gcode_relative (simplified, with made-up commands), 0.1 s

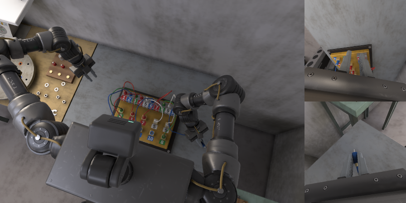R 283 -261 57, -40 -56 -72, -81 59 0, 13. L 414 380 197, -13 -28 -95, 91 -42 0, 21. Base. Camera 83 -101 1238, 27 13 -95, 31 -95 -4

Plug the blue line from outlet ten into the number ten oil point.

T1 G91 G1 X2.0 Y1.0 Z5.8 A3.2 B-2.1 C1.0 S0.0
